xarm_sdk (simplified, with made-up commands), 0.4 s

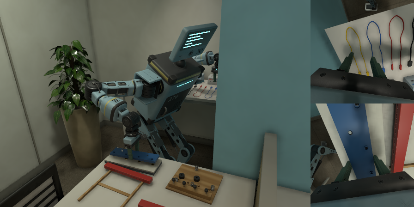R 239 -531 802, 0 0 -100, 35 -94 0, 64. L 114 521 931, -1 1 -100, -99 13 1, 50. Base. Camera 1120 -1198 1547, -67 64 -38, 71 71 -5
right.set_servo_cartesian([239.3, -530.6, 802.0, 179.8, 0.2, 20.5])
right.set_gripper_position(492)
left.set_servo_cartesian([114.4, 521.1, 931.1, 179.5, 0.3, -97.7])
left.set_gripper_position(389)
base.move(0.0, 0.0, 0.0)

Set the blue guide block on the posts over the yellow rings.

right.set_servo_cartesian([239.8, -531.5, 795.1, 179.8, -0.3, 20.4])
right.set_gripper_position(398)
left.set_servo_cartesian([114.2, 521.5, 930.9, 179.6, 0.3, -97.7])
